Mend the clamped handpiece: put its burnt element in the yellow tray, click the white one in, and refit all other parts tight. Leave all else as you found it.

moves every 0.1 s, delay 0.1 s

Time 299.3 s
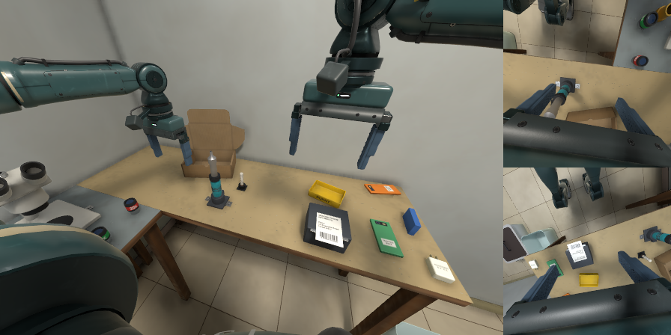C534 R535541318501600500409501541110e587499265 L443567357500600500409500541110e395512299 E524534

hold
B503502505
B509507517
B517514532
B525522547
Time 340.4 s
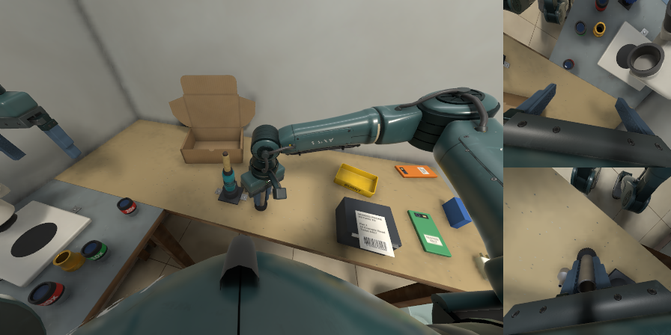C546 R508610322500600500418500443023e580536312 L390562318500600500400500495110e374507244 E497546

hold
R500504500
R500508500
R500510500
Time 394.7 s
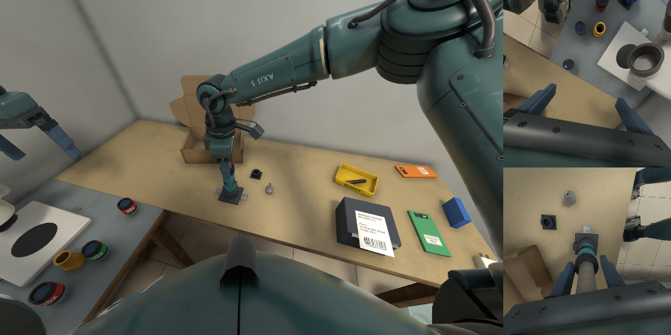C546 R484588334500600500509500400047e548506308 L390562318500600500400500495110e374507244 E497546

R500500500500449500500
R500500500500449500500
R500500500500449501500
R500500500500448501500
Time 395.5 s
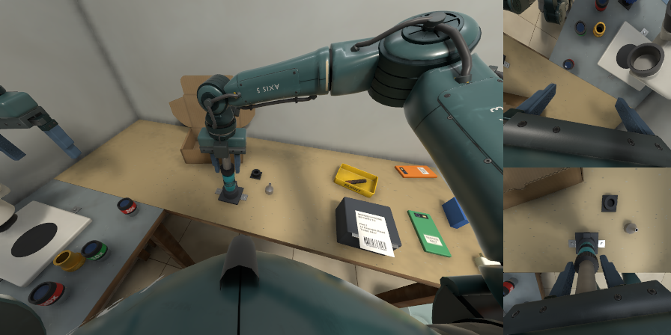C546 R484588334500600500600499506047e553515312 L390562318500600500400500495110e374507244 E497546

R500500500500448501500
R500500500500448500500e502504501
R500500500501448500500
R500500500501448501500
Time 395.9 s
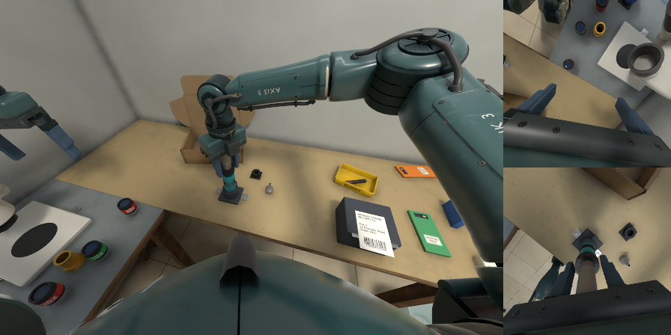C546 R483589334500600500567500575047e554519313 L390562318500600500400500495110e374507244 E497546

R500500500500449501500
R500500500500449500500
R500500500500448500500
R500500500500448500500
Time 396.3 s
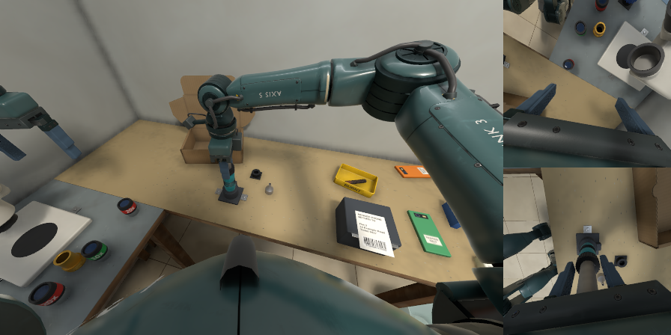C546 R483588334500600500495500600047e555522314 L390563318500600500400500495110e374507244 E497546

R500501500500448500500
R500500500500448501500
R500500500500449501500
R500500500501448500500
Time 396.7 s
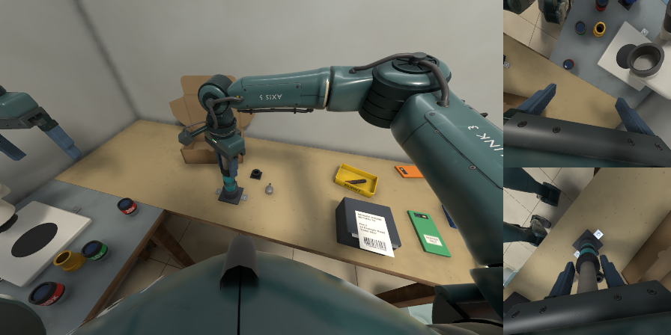C546 R484589334500600500426500568047e556526314 L390563318500600500400500495110e374507244 E497546

R500500500501448500500e501501500
R500500500500449500500
R500500500500448500500
R500501500500448500500
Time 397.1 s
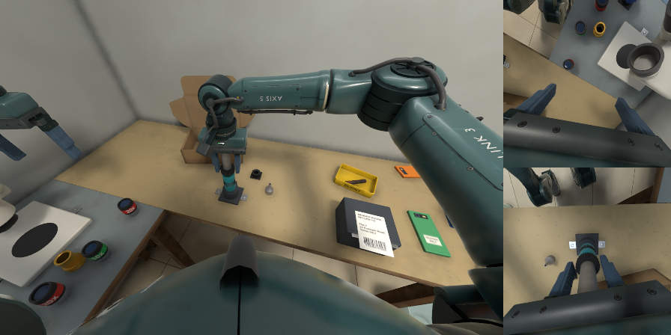C546 R484589334500600500400500497047e556527315 L390563318500600500400500495110e374507244 E497546

R500500500500448501500
R500500500500450501500
R500500500500457500500
R500500500500469500489
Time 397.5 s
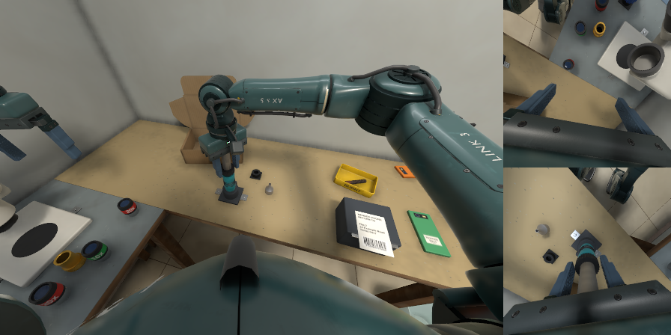C546 R484589334500600499430499429047e556530315 L390563318500600500400500495110e374507244 E497546

R500500500500494500500
R500500500500520500500
R500500500500538499500
R500500500500547499500e499493499
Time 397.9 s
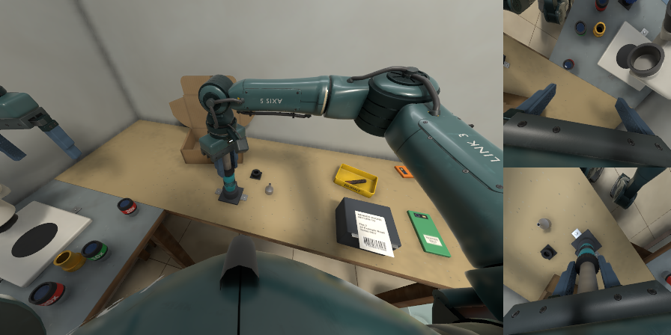C546 R484589334500600500427499431040e556530315 L390563318500600500400500495110e374507244 E497546

R500500500500551500496
R500500500500552500500
R500500500500552499500
R500500500500552499500
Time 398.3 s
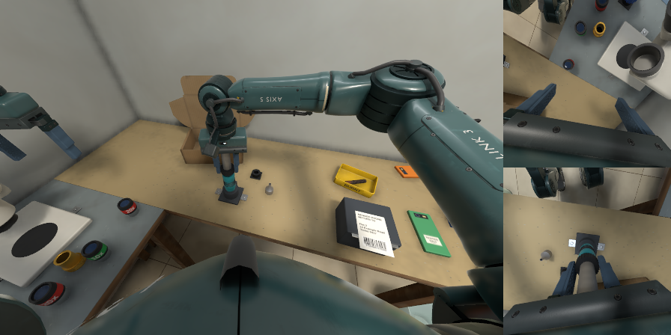C546 R483589334500600500400500500039e556528315 L390563318500600500400500495110e374507244 E497546

R500500500500552499500
R501500500499552499500e498493499
R501500500499552499500
R501500500500552499500
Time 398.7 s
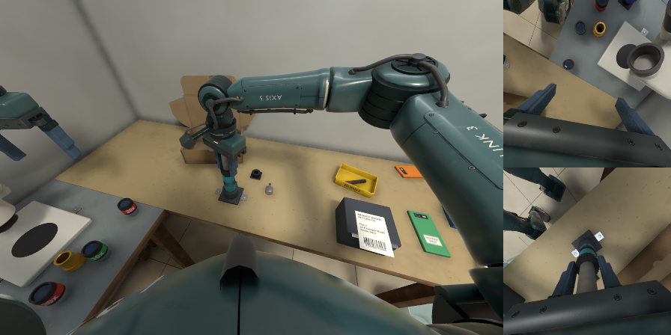C546 R483589334499600500429500571039e556526314 L390563318500600500400500495110e374507244 E497546

R501500500500552499500
R501500499499552499500
R501500499499552499500
R501500499499552499500e497492498
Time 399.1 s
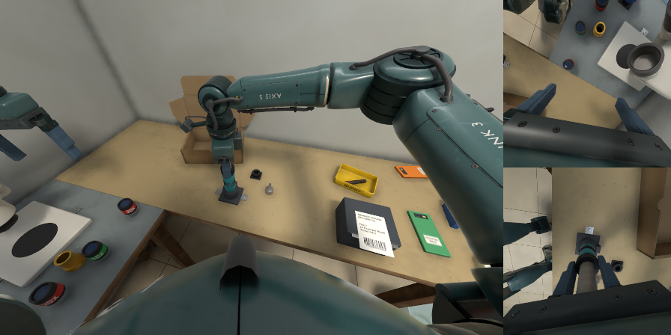C546 R483589334499600501500499600039e555524314 L390563318500600500400500495110e374507244 E497546

R501500499499552499500
R501500499499552500500
R501500498499551500500
R501500498499552500500e497489497
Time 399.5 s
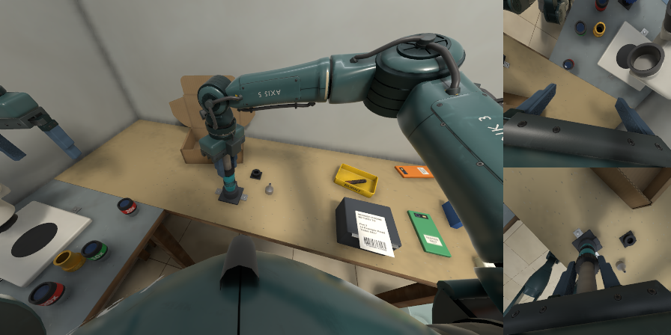C546 R483589334500600501570499571039e554520313 L390563318500600500400500495110e374507244 E497546

R501500498499552499500
R501500498498552499500
R501500498498551500500
R500500498499551500500
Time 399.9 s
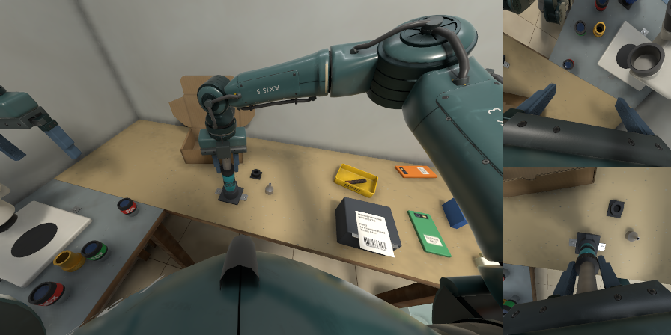C546 R483589334500600501600500502039e553516312 L390563318500600500400500495110e374507244 E497546

R500500498499552500500
R500500498499552500500
R500500498499552500500
R500500498499552500500
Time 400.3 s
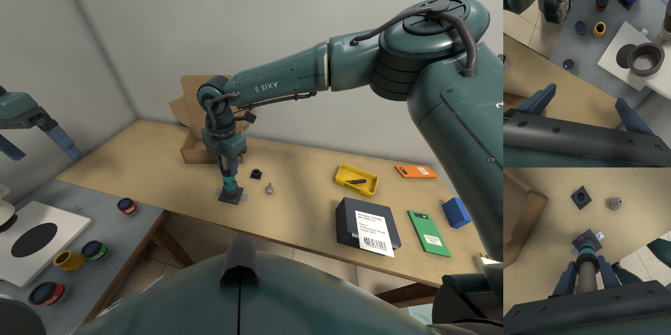C546 R484589334500600501573500431039e551513311 L390563318500600500400500495110e374507244 E497546

R500500498499552500500e493487494
R500500498499550500500
R500500498499543500500
R500500499499533500500
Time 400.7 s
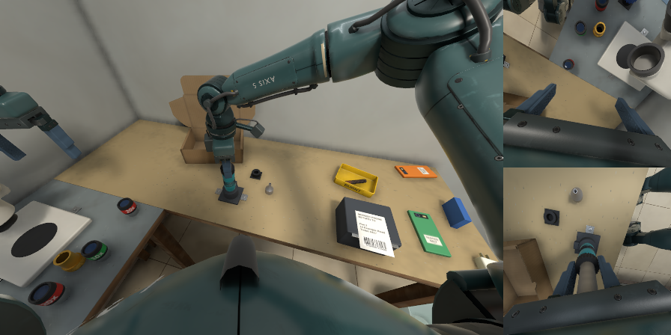C546 R484589334500600501506501400039e549508308 L390563318500600500400500495110e374507244 E497546

R500500499499519500500
R500500499499507500500
hold
hold
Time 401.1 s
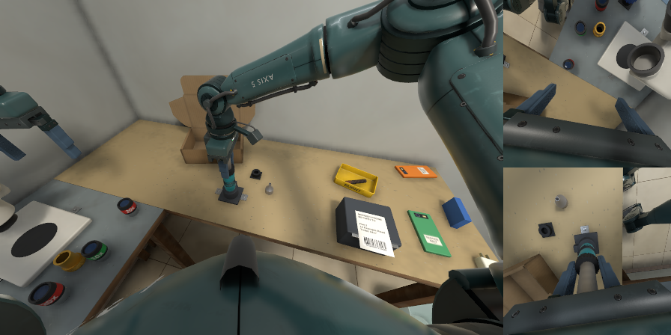C546 R484589334500600501481501402039e548506307 L390562318500600500400500495110e374507244 E497546

R500500499499486500510
R500500499499472500507
R500500499499460500500
R500499500500452500500
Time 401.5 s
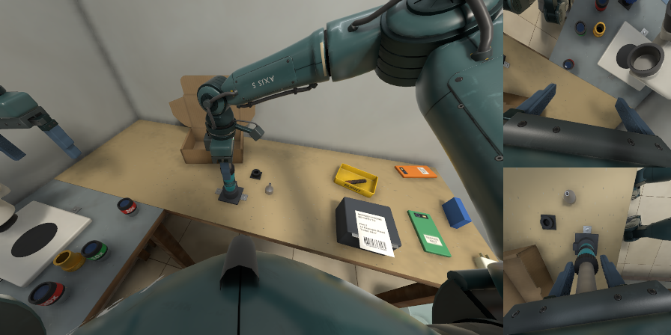C546 R484589334500600500510500400046e548507308 L390562318500600500400500495110e374507244 E497546

R500500500500448501500
R500500500500447501500
R500500500500448500500
R500500500501447500500
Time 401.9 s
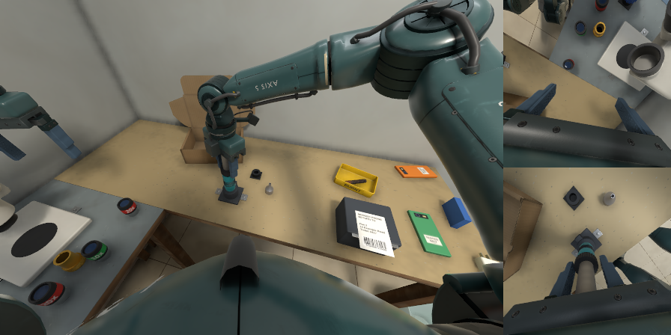C546 R484589334500600500577500436046e551512310 L390562318500600500400500495110e374507244 E497546

R500500501501447501500
R500500500500447501500
R500500500500448500500
R500500500500447500500
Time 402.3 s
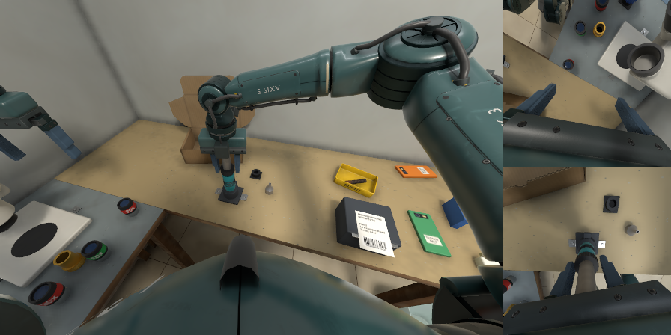C546 R484589334500600500599500510046e553516312 L390562318500600500400500495110e374507244 E497546

R500500501501448500500
R500501500501448501500
R500500500500447501500e502506502
R500500500500447500500
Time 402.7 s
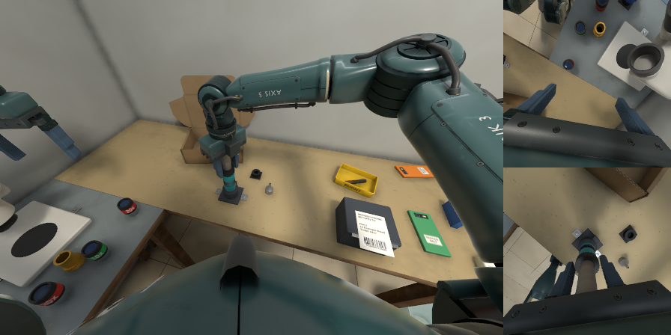C546 R484589334500600500563500578046e555520313 L390562318500600500400500495110e374507244 E497546

R499500500500447500500
R500500500500449500500
R500500500500456501500
R500500500500468501490
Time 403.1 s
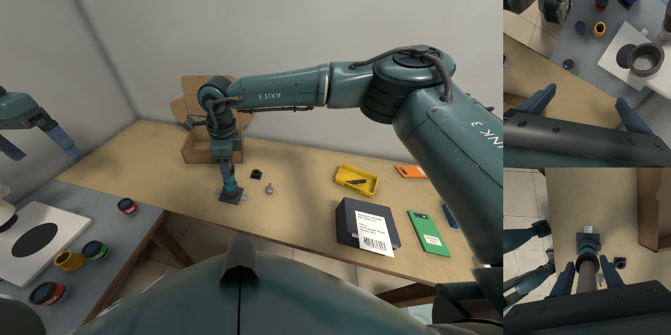C546 R483589334500600500491500600046e555524314 L390563318500600500400500495110e374507244 E497546

R500500500500494500500
R500500500500520499500
R500500499500539499500e498492498
R500500499500549500500
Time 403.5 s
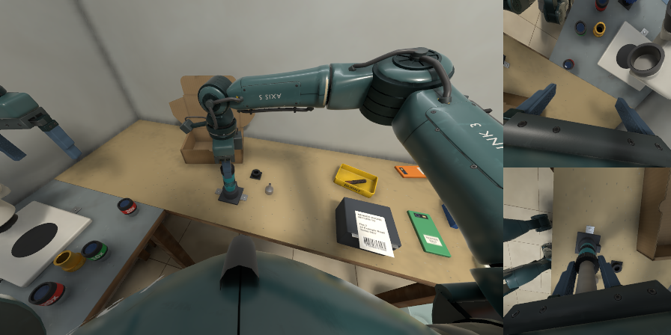C546 R483589334500600500494500600040e555524314 L390563318500600500400500495110e374507244 E497546

R500500499500553500496
R500500499499553500500
R500500499499552500500
R500500499499552499500
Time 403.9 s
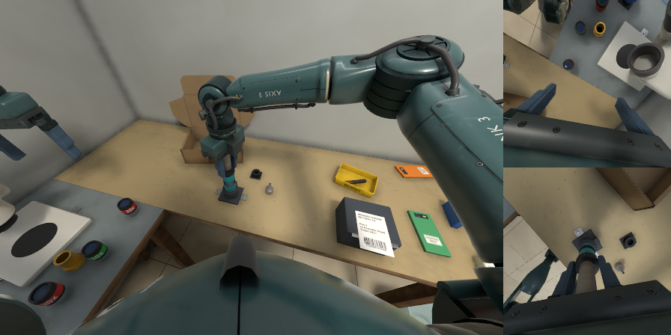C546 R484589334500600501566500575040e555521313 L390563318500600500400500495110e374507244 E497546

R500500499499553499500e495489497
R500500499499553500500
R500500499500553500500
R500500499499553499500
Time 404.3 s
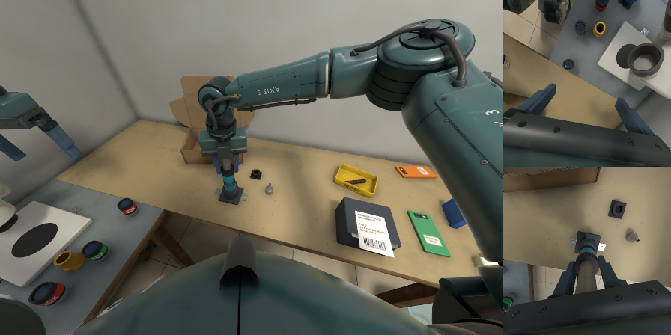C546 R483589334500600500600500505040e553517312 L390563318500600500400500495110e374507244 E497546

R500500499499553499500
R500500499499554499500
R501500499499554499500
R501500501500487500500
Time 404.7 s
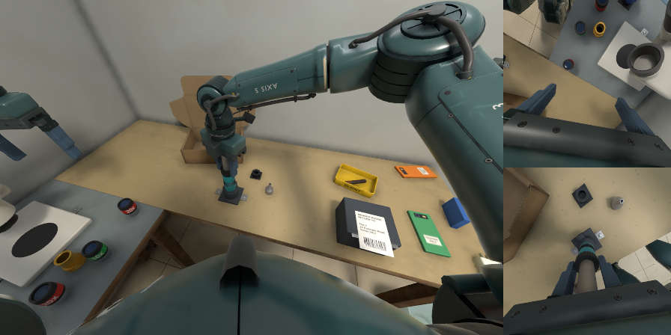C546 R483589334500600500575500433041e552514311 L390563318500600500400500495110e374507244 E497546

hold
hold
hold
hold
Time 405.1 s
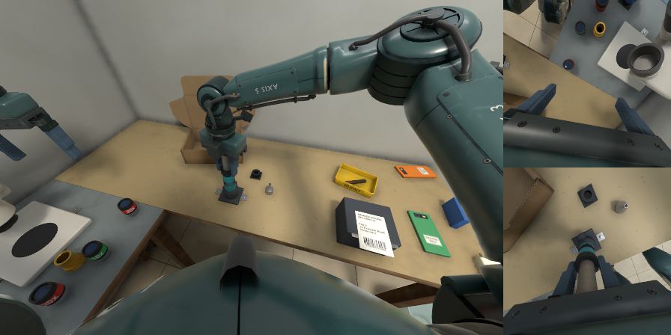C546 R483589334500600500587500450039e552515311 L390563318500600500400500495110e374507244 E497546

R500500501500508500500
R500500501500519500500
R501500500500529500500
R501500500500534500500
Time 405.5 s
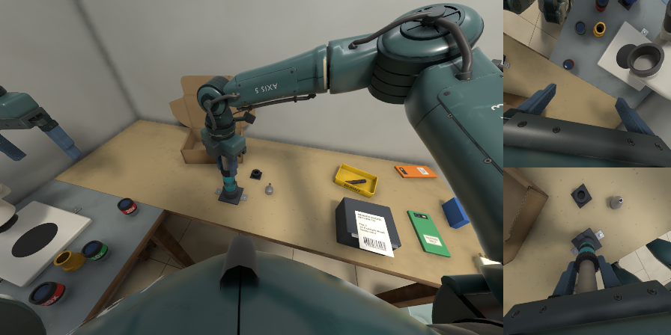C546 R483589334500600500576500436039e552514311 L390563318500600500400500495110e374507244 E497546

R501500500500532499500
R501500500500526499500
R501500500500516500504
R501500499500507500500
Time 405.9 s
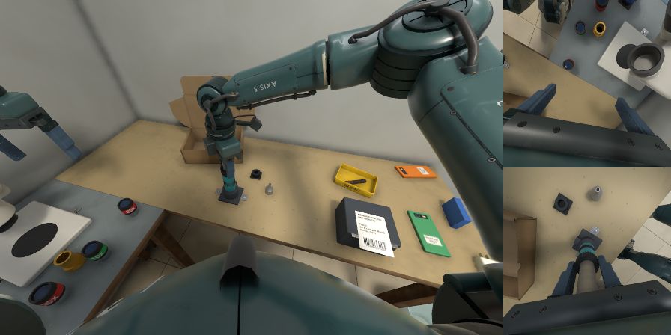C546 R483589334500600501546500411041e551512310 L390563318500600500400500495110e374507244 E497546

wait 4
R500500500500500500500
hold
hold
hold
R500500500500500500510
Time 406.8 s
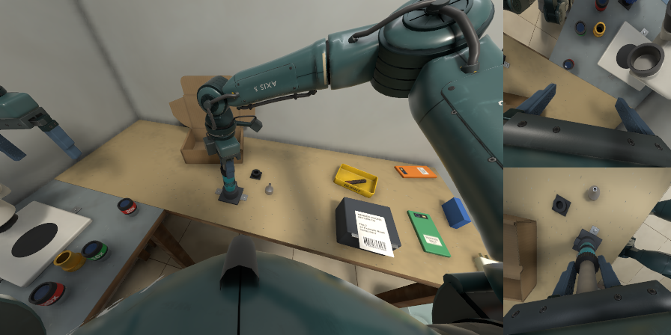C546 R483589334500600501544501410040e550511310 L390563318500600500400500495110e374507244 E497546

R500500500500500500507
hold
hold
R500496500
R500487499500498500500
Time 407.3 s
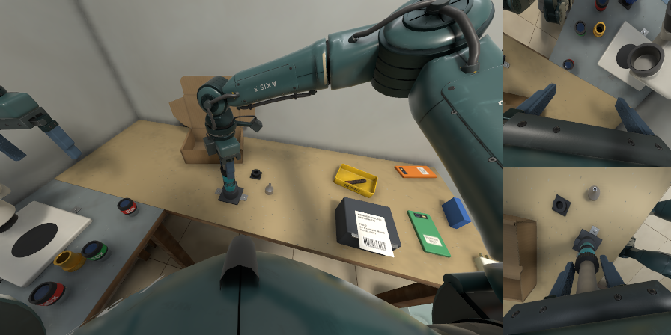C546 R483589334500600501544501410047e550511310 L390563318500600500400500495110e374507244 E497546

R501474500500495500500
R501459500500490500500
R501451501500487500475
R503454501500487500500
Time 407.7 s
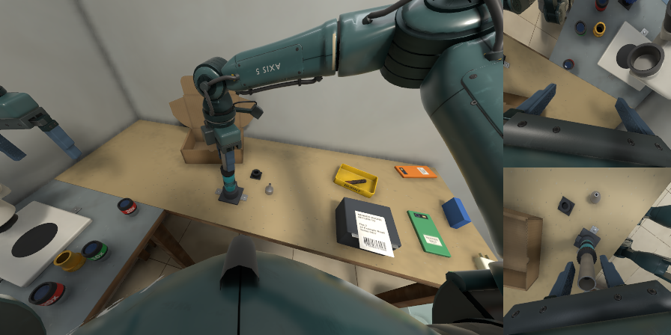C546 R483578334500600501551501414047e552507308 L390563318500600500400500495110e374507244 E497546

R510466501500488500500
R522486503500488500500
R533505504500488500500
R542517505500487500500
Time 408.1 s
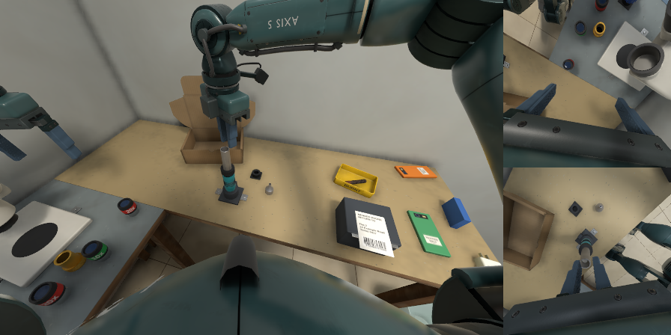C546 R488564334500600501567501425022e558502306 L390563318500600500400500495110e374507244 E497546

R547524505499486499500
R546530505500484500500
R539537504500484500500
R529545502500484500500
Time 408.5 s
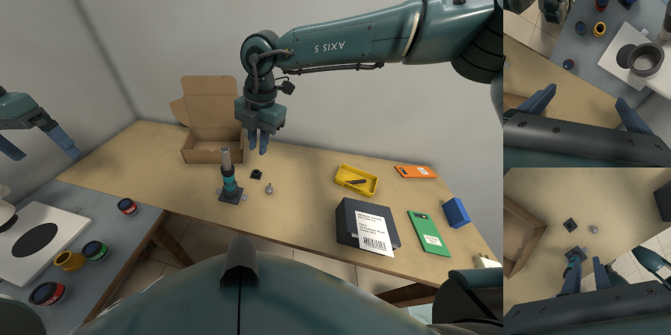C546 R507574337499600501581501441022e575507307 L390563318500600500400500495110e374507244 E497546

R518550501500485500500
R508553500500486500500e501525508
R502549500500488499500e495521508
R500538500500492500500
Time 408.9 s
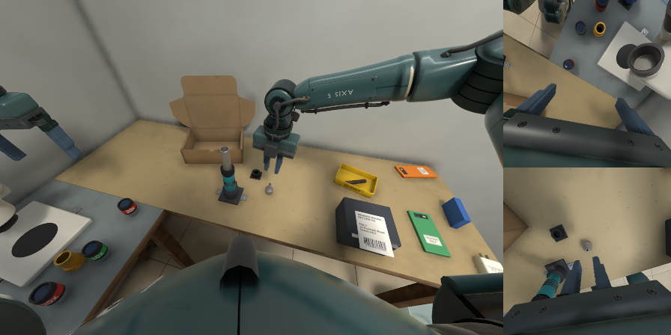C546 R516595338499600500592501461022e582518309 L390563318500600500400500495110e374507244 E497546

R500523500501496500500
R500510500501498500500
hold
hold
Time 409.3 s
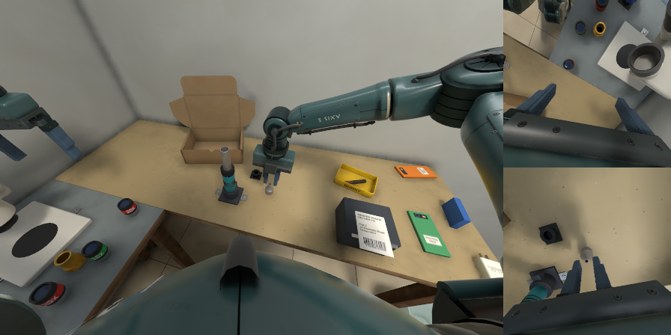C546 R516607338500600500595500470022e580523311 L390563318500600500400500495110e374507244 E497546

hold
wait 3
R500505500
R500510500
R499512500
